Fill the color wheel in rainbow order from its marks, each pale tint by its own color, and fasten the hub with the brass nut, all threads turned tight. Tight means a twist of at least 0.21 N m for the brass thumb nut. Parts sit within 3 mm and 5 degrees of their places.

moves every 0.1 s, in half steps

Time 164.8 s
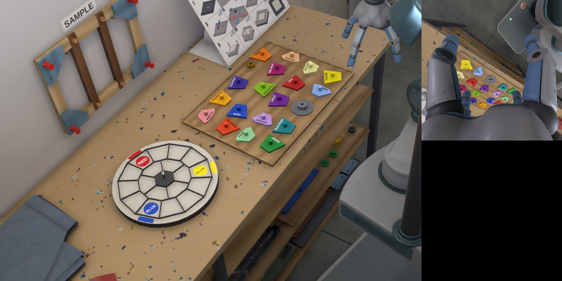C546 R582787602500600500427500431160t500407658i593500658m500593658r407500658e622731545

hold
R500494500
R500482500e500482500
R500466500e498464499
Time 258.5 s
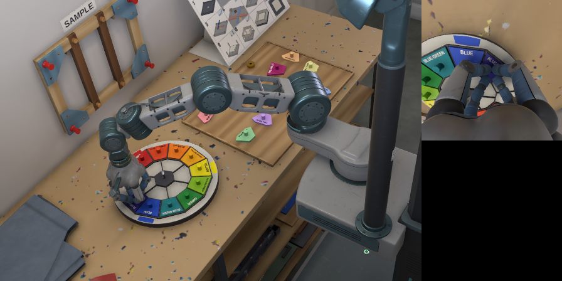C546 R399839519500600500443500582009t500486656i513500656m500514656r485500656e467753531

hold
R500502500t500502499i496500498m500496498r504500498
R500500500t500500501i500500501m500500501r500500501
R500492500t500498500i502500500m500502500r498500500
R500482500t500496500i504500500m500504500r496500500
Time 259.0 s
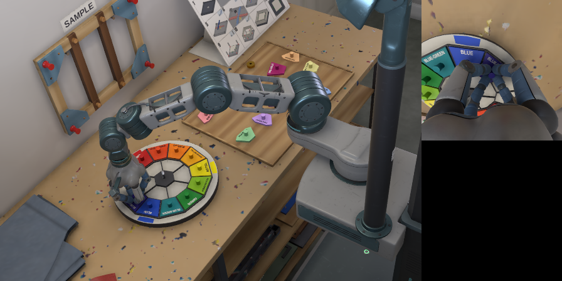C546 R399838519500600500443500582012t500485657i515500657m500516657r484500657e467753531

R500466500t500488500i512500500m500511500r489500500
R503454503t500486501i516500501m500514501r485500501
R515458513501502498500i512500501m500511501r489500501
R530472524501504498500
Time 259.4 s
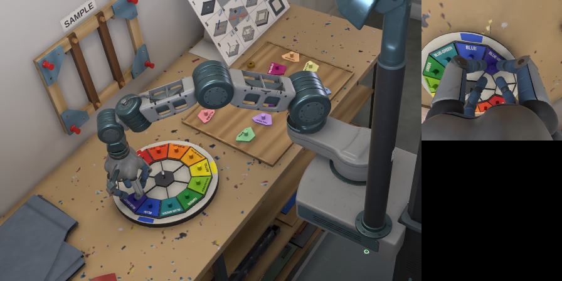C546 R400830520500600500443500582038t500471657i529500657m500528657r471500657e469749532

R549486543500508500500
R567496559500514500500
R587498576500520500500e574454557
R601500585500522500500e585452561
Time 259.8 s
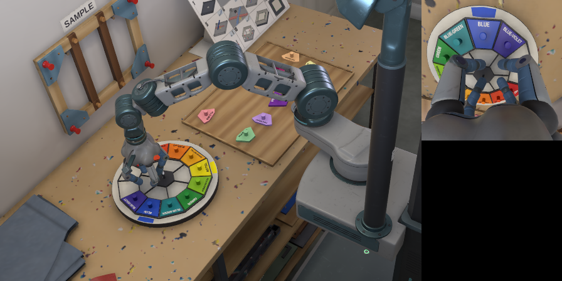C546 R411829530500600500449500586041t500470657i530500657m500530657r470500657e481740541

R607498591500524500500e590452560
R607498591499526497500e590456559
R607500591499526497500e585462555
R609500592501524498500e585466548
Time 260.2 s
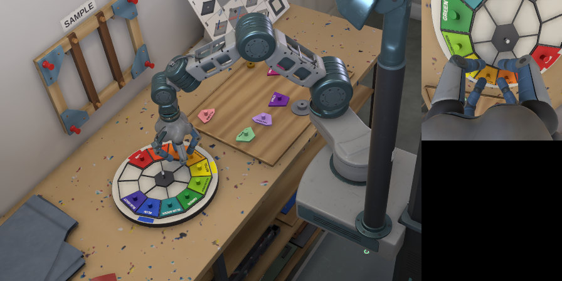C546 R436829551499600500468500595041t500470657i530500657m500530657r470500657e500730553

R609500592501524498500
R607500591501526498500
R605498591499526497500
R607498591498524499500
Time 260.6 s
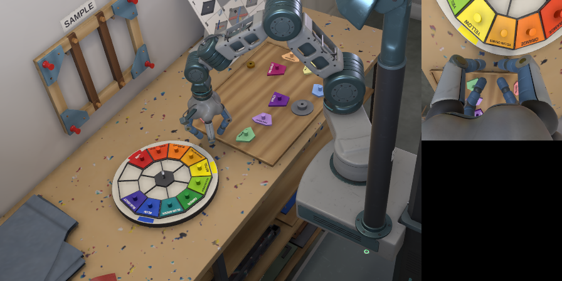C546 R459829571500600500486500599041t500470657i530500657m500530657r470500657e519724562

R607500591500524500500
R607500591501526498500
R607500591501526498500
R607500593501524498500
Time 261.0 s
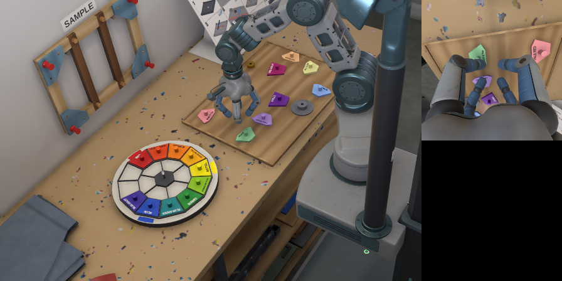C546 R479829588500600500502500600041t500470657i530500657m500530657r470500657e535720569

R607500591501524498500e567498526
R604500588501526498500e563502525
R592504578500524500500
R577512567500522500500
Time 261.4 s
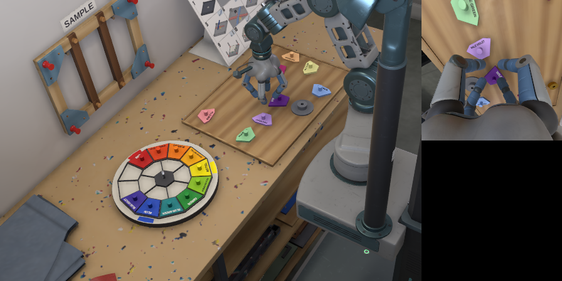C546 R501829607500600500520500598041t500470657i530500657m500530657r470500657e549719574

R557522550501516498500
R540528534501512498500
R520526517
R506522506
